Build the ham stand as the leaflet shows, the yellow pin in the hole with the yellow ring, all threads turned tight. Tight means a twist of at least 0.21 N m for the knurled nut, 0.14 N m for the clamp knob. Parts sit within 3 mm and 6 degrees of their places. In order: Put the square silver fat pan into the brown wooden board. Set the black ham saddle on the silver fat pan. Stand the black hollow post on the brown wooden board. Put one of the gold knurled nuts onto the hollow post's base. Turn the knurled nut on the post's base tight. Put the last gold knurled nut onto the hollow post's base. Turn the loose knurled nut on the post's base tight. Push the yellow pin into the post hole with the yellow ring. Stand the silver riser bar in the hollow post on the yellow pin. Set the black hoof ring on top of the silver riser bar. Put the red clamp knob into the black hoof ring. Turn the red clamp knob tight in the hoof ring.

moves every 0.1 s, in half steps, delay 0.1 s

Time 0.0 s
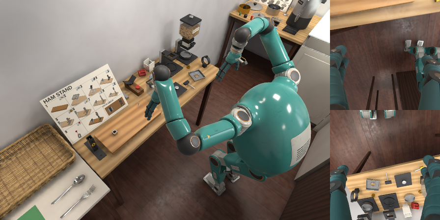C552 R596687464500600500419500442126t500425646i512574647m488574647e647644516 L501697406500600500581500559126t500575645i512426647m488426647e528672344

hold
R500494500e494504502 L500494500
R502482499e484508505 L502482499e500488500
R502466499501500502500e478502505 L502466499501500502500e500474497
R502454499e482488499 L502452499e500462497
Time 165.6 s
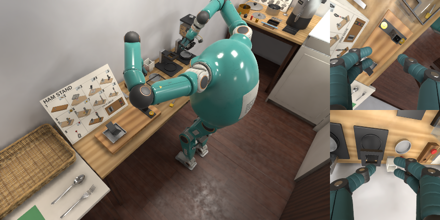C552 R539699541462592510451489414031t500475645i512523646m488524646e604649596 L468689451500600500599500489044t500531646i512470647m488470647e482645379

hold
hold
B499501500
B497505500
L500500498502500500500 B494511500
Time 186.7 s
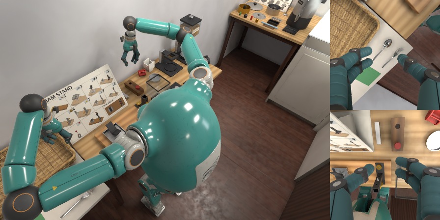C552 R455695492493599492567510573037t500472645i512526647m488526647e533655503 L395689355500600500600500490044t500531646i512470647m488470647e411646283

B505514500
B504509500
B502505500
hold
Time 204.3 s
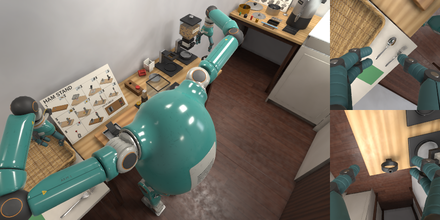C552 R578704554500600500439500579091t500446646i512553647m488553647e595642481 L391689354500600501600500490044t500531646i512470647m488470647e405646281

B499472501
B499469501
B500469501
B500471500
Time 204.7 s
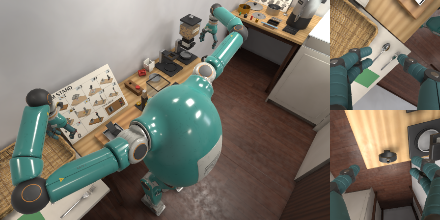C552 R587704563499600500439500579091t500446646i512553647m488553647e602642489 L400689363500600500600500490044t500531646i512470647m488470647e413646289

B500475500
B500481500
B500489500
hold
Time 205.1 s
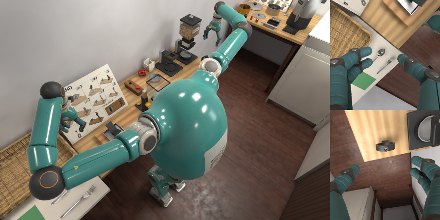C552 R594705571499600499439500579091t500446646i512553647m488553647e610642497 L408688370500600500600500490044t500531646i512470647m488470647e421646297

hold
hold
hold
hold
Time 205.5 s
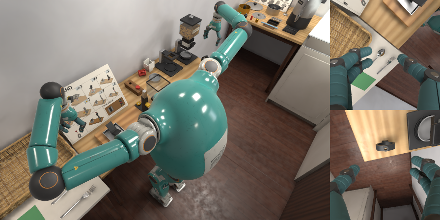C552 R594704570500600500439500579091t500446646i512553647m488553647e611642498 L407689370500600500600500490044t500531646i512470647m488470647e422646298

hold
hold
R498538500
R498580504
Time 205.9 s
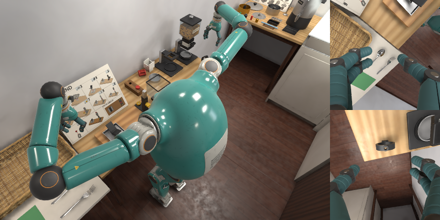C552 R594707570500600500439500579091t500446646i512553647m488553647e610642498 L407689370500600501600500490044t500531646i512470647m488470647e422646298

R498604504
R498606504
R498590502
R500564500502500500500
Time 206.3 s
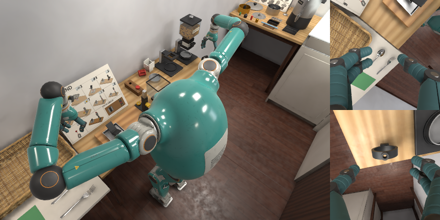C552 R593727571500600499438501579091t500446646i512553647m488553647e607643501 L407689370500600500600500490044t500531646i512470647m488470647e422646298

R502532500
R500510500
R500500500
hold
R500502500
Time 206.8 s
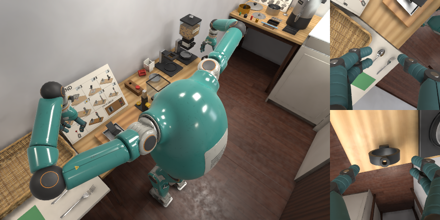C552 R594733571500600500438500579091t500446646i512553647m488553647e604645503 L407689370500600500600500490044t500531646i512470647m488470647e422646298

R498522500
R498542498500498498500
R498552496500496498500e491518513
R496552496500496500500
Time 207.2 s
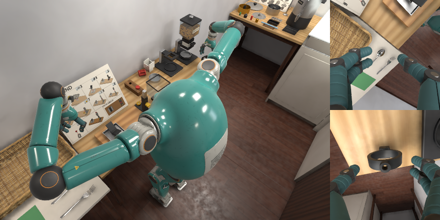C552 R593739571500600500438500578091t500446646i512553647m488553647e603645505 L407689370500600500600500490044t500531646i512470647m488470647e422646298

R498542498
R498528502
R500516500
hold
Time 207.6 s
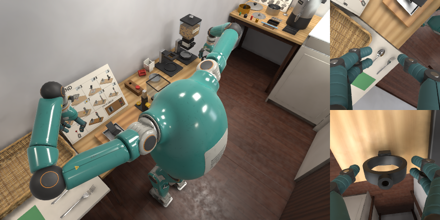C552 R593747570500600500437500577091t500446646i512553647m488553647e600649507 L407689370500600500600500490044t500531646i512470647m488470647e422647298

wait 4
R498500500
hold
hold
hold
Rt500506500i500496500m500495500
hold
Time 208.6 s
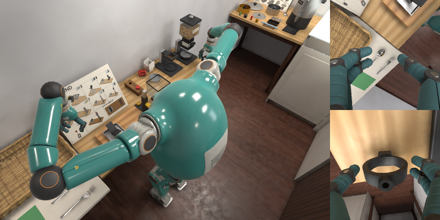C552 R593748570500600500437500577089t500447646i512553647m488552647e600649507 L407689370500600500600500490044t500531646i512470647m488470647e422646298

Ri500496500m500495500
Ri500496500m500495500
Ri500496500m500495500
Rt500502500i500496500m500495500
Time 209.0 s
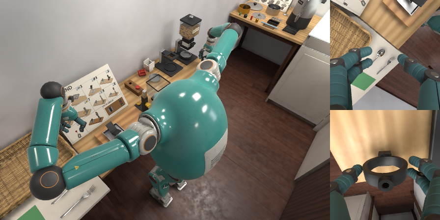C552 R593748570500600500437500577079t500451646i512548647m488546647e600649507 L407689370500600500600500490044t500531646i512470647m488470647e422646298

Rt500503500i500496500m500495500
Rt500503500i500495500m500501500
Rt500503500i500495500m500501500
Rt500503500i500495500
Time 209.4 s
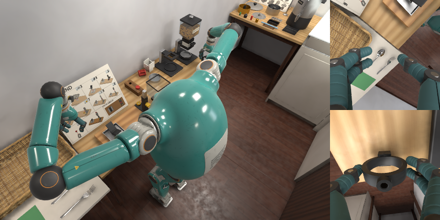C552 R593748570500600500437500577073t500454646i512543647m488545647e600649507 L407689370500600500600500490044t500531646i512470647m488470647e422646298

Ri500497500m500496500
Rt500512499i500491499m500490499
Rt500520497i500484498m500484498
Rt500522497i500482498m500483498
Rt500524496i500480497m500481498
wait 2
R496462498t500524496
R491428489500498500500
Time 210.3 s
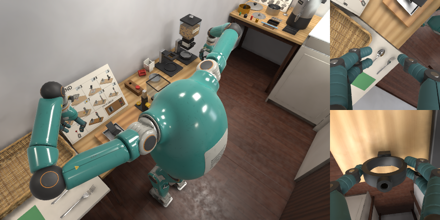C552 R593748570500600500437500577069t500456645i512541647m488542646e600649507 L407689370500600500600500490044t500531646i512470647m488470647e422647298

R469418465
R443430439498498500500
R427444425498496500500
R421456418
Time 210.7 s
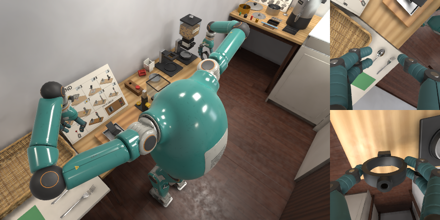C552 R586733563500600500436500577069t500456645i512541647m488542646e610644499 L407689370500600500600500490044t500531646i512470647m488470647e422646298

R419462416500498500500
R419462416
R417462416498496502500
R417462416
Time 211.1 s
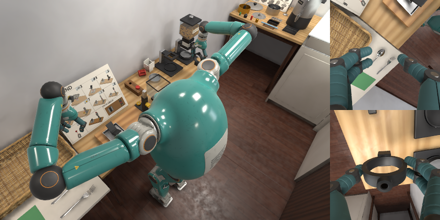C552 R566722543501600501434500575069t500456645i512541647m488542646e616641492 L407689370500600500600500490044t500531646i512470647m488470647e422646298

R419462416498498500500
R419462414498498500500
R419464416498496500500
R419462416
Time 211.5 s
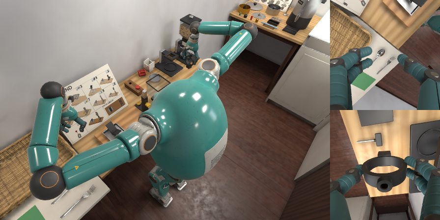C552 R550715527501600500433500574069t500456645i512541647m488542646e615641493 L407689370500600500600500490044t500531646i512470647m488470647e422646298

R417462416
R419462416498498502500
R419462416500496500500e436484540
R419462416500496500500e422474541
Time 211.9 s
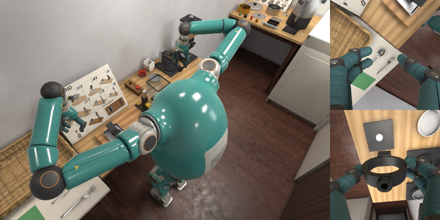C552 R533707509500600500431500573069t500456645i512541647m488542646e606639500 L407689370500600500600500490044t500531646i512470647m488470647e422646298

R419462416
R419464416498498500500
R419462416
R419460416498498502500e388460514
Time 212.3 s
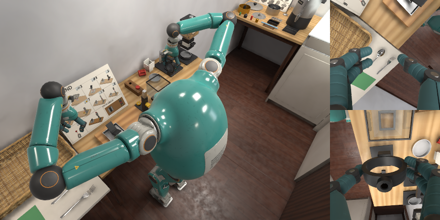C552 R515699490501600501429500571069t500456645i512541647m488542646e586633509 L407689370500600500600500490044t500531646i512470647m488470647e422646298

R417460416498496502500e383456501
R419462416e382460491
R421464416500498500500e383462481
R421464416500496500500e386462470
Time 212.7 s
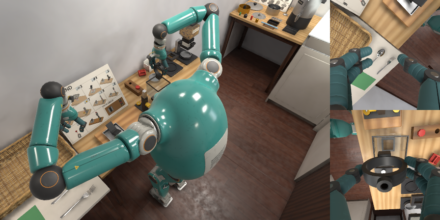C552 R497691472501600500428500570069t500456645i512541647m488542646e561625510 L407689370500600500600500490044t500531646i512470647m488470647e422646298

R425476421e393472464
R430492429498498502500e407484465
R456520456498498502500e440500480
R484538482
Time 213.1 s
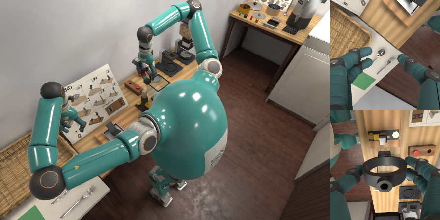C552 R481686455501600501427500568069t500456645i512541647m488542646e537618502 L407689370500600500600500490044t500531646i512470647m488470647e422646298

R498526498
R500510502
hold
hold
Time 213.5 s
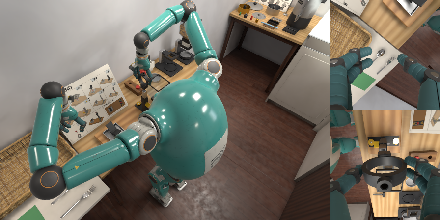C552 R478691453501600500426500568069t500456645i512541647m488542646e533620502 L407689370500600500600500490044t500531646i512470647m488470647e422647298

R503512492500502500500
R503524486500506500500
R501518490
hold
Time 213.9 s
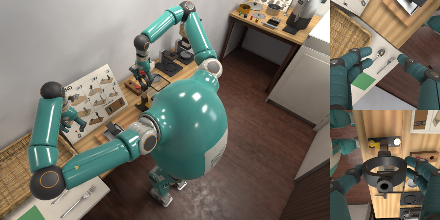C552 R479694451500600500428500569069t500456645i512541647m488542646e531621502 L407689370500600500600500490044t500531646i512470647m488470647e422647298

hold
hold
R500508500
R500516498
R500514498
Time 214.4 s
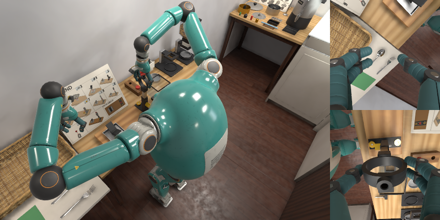C552 R479696451501600500428500570069t500456645i512541647m488542646e530622502 L407689370500600500600500490044t500531646i512470647m488470647e422647298

R500504500
hold
hold
R500506500
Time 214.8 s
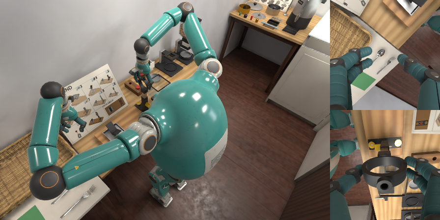C552 R479697451500600500428500570069t500456645i512541647m488542646e530622502 L407689370500600500600500490044t500531646i512470647m488470647e422647298

R500514500
R500516500
R500514500
R500508500
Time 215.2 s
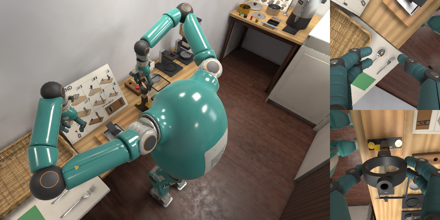C552 R478700451500600500428500569069t500456645i512541647m488542646e529623502 L407689370500600500600500490044t500531646i512470647m488470647e422647298

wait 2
Rt500512499i500490499m500490499
R500500500t500500499i500499500m500499500
Rt500499500i500501500m500502500
R500496500t500498500i500503500m500503500
R500476500t500497500i500504500m500504500
R500454500t500493500i500509500m500507500
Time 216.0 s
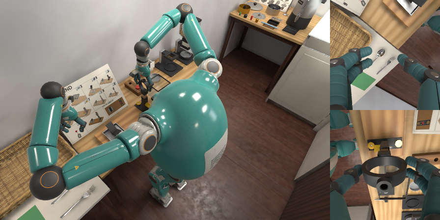C552 R479700451500600500428500570074t500453645i512543647m488544647e529623503 L407689370500600500600500490044t500531646i512470647m488470647e422647298

R500444500t500491500i500510500m500509500
R500444500t500494500e517472490
R500444500
R500448498i500501500
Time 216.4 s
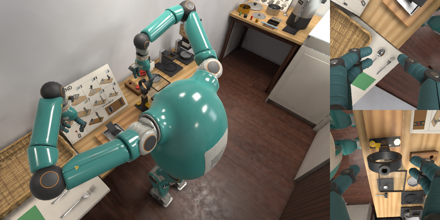C552 R478688451500600500428500570092t500445645i512553647m488553647e533617500 L407689370500600500600500490044t500531646i512470647m488470647e422647298

R500468500
hold
R500500500
hold
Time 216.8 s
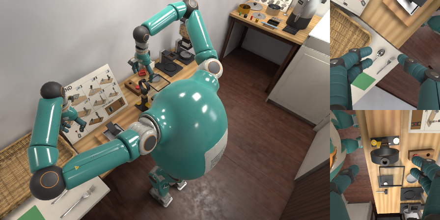C552 R479682451500600500428500570092t500445645i512554647m488554647e534616500 L407689370500600500600500490044t500531646i512470647m488470647e422647298

hold
R500500500
R497504512500476500500t500510500i500492500m500491500
R493508533500438500500t500513500i500488500m500488500
R485528549500410500500i500488500m500488500e501544528
R477556550500402500500t500506500i500488500m500488500e495556532
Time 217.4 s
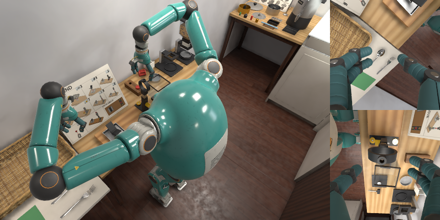C552 R478683454501600500415500552078t500453645i512548647m488547647e534619502 L407689370500600501600500490044t500531646i512470647m488470647e422647298

R473576550500400500500t500503500i500488500m500488500e489566531
R477582554502398500500t500504500i500495500m500495500e493568530
R482578561502398502500t500509500i500495500m500495500e505564529
R488574565500398502500t500503500e516560528
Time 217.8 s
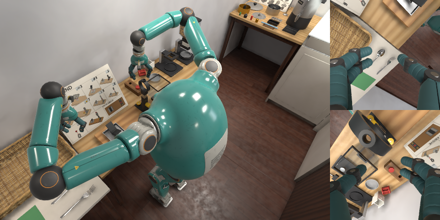C552 R473697465501600500402501481059t500459645i512535647m488534647e533633509 L407689370500600500600500490044t500531646i512470647m488470647e422646298

R490570567500398502500t500509499i500491499m500491499e514556521
R488564567502400502500t500501500i500499500m500499500e514548517
R484564567502398500500t500509499i500494499m500494499e509548513
R478562564502398500500t500501500i500502500m500502500e501546510
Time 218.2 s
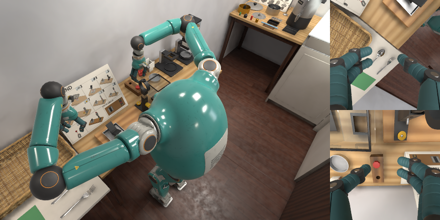C552 R470713480500600500442500419046t500467645i512529646m488529646e536645514 L407689370500600501600500490044t500531646i512470647m488470647e422647298

R474564562502398502500e497542506
R476568560500398500500t500498501e493544505
R479566550502398502500e492542501
R487574533502400502500e492544501
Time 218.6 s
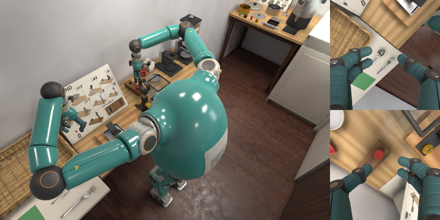C552 R465727494500600500514500401045t500468645i512531646m488530646e536655515 L407689370500600501600500490044t500531646i512470647m488470647e422646298

R494566518502416502500e494536499
R501562506500444500500
R502542500500470500500
hold
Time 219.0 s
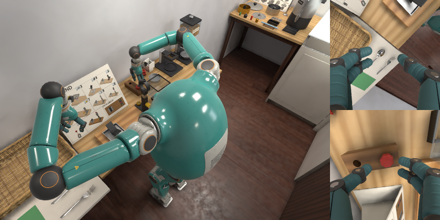C552 R464742498500600499568499426046t500468645i512531646m488530646e534663515 L407689370500600500600500490044t500531646i512470647m488470647e422646298

hold
hold
R500500500
hold
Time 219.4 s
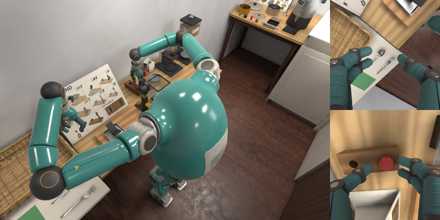C552 R464744498500600500571499430046t500468645i512531646m488530646e534665515 L407689370500600500600500490044t500531646i512470647m488470647e422646298

R499504494502500502500
R497508490
R499518492
R500524498
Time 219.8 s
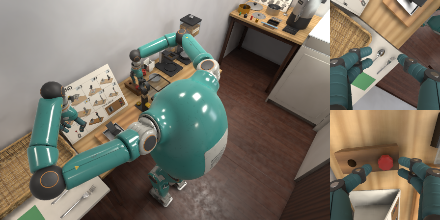C552 R464745497499600501571501430046t500468645i512531646m488530646e533665515 L407689370500600500600500490044t500531646i512470647m488470647e422646298

R500526500
R500522500
R500514500
hold
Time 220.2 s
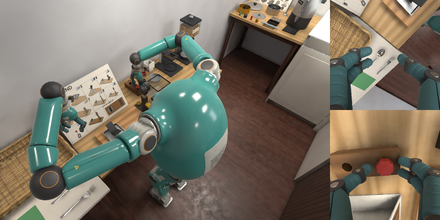C552 R464751497499600500571501430046t500468645i512531646m488530646e533668515 L407689370500600500600500490044t500531646i512470647m488470647e422646298

hold
Rt500504500i500496500m500497500
Rt500505500m500496500
Rt500505500i500496500m500496500
Rt500505500i500496500m500496500
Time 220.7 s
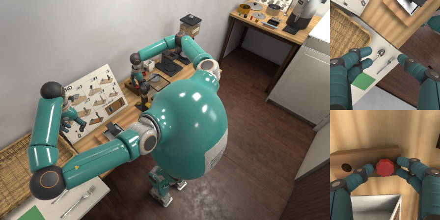C552 R464751497499600500571501430040t500471645i512528646m488528646e533668515 L407689370500600500600500490044t500531646i512470647m488470647e422646298

Rt500505500i500496500m500496500
Rt500505500i500496500m500496500
Rt500505500i500496500m500496500
Rt500505500i500496500m500496500
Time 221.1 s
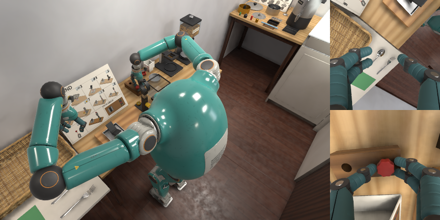C552 R464751497499600500571501430029t500477645i512523646m488523646e533668515 L407689370500600500600500490044t500531646i512470647m488470647e422646298

Rt500500499i500496500m500496500
Rt500499500i500496501m500501501
Rt500505499i500498500m500498500
Rt500514496i500493498m500492498
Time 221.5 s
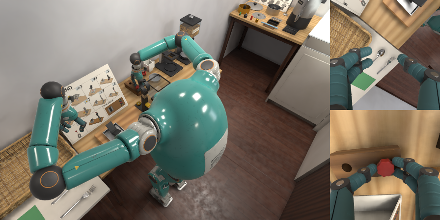C552 R464751497499600500571501430027t500477646i512520647m488522647e533668515 L407689370500600500600500490044t500531646i512470647m488470647e422646298

Rt500518494i500490496m500489496
Rt500515494m500489496
Rt500516494i500488496m500488496
hold
Rm500487496
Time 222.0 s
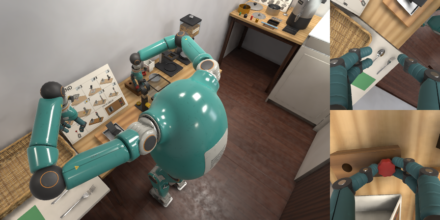C552 R464751497499600500571501430022t500481645i512520647m488521646e533668515 L407689370500600500600500490044t500531646i512470647m488470647e422646298

Rt500516494i500487496
hold
R500494500t500517493i500487495m500486495
R500462500i500486495
R500424496t500518493
R498400476500498500500m500485495e504442500
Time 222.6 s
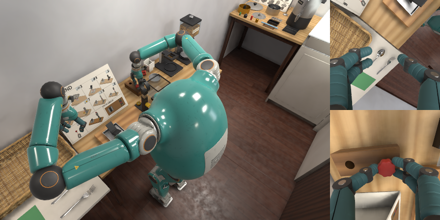C552 R464745497499600500571501430022t500481645i512520646m488521646e533667515 L407689370500600500600500490044t500531646i512470647m488470647e422646298

R498392452t500520492i500485494e494438495
R506394436t500521491i500483494m500483494e495440493
R515398429e497444492
R528398434e507444493
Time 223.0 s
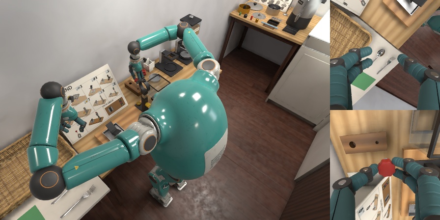C552 R465722486499600501572501430022t500481645i512520646m488521646e533654514 L407689370500600500600500490044t500531646i512470647m488470647e422646298

R539396445e519442494
R542392458e521440492
R533386467498498498500e519440490
R509386469e500444482
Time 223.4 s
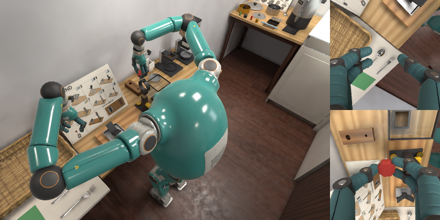C552 R472699475499600501572501430022t500481645i512520646m488521646e536641513 L407689370500600500600500490044t500531646i512470647m488470647e422646298

R482388460e473444469
R469404439
R475424419500498500500
R506450408
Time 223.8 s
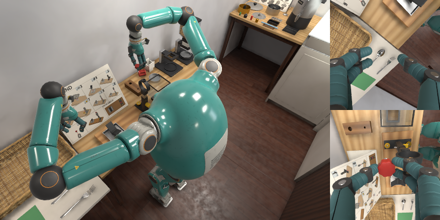C552 R468675461500600500573501431022t500481645i512520646m488521646e529627504 L407689370500600500600500490044t500531646i512470647m488470647e422646298

R536474413e486464473
R538508441
R525530470
R509528491498500498500
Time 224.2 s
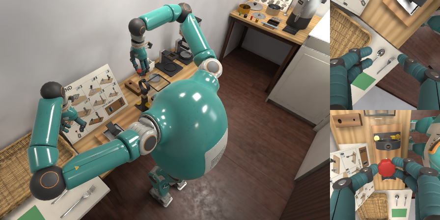C552 R475673448499600501573501431022t500481645i512520646m488521646e527622501 L408689370500600500600500490044t500531646i512470647m488470647e422646298

hold
hold
hold
R515506515
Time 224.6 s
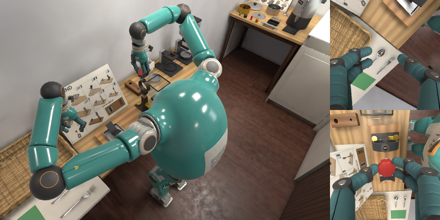C552 R475676448500600500573500431022t500481645i512520646m488521646e526624501 L407689370500600500600500490044t500531646i512470647m488470647e422647298

R528514529
R522510522
R507504509
hold
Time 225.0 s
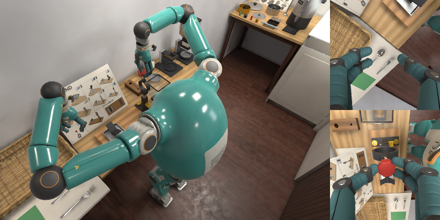C552 R479678452500600500573500431022t500481645i512520646m488521646e531626505 L407689370500600500600500490044t500531646i512470647m488470647e422647298

hold
R498500500
R498504500500500498500
R498510500
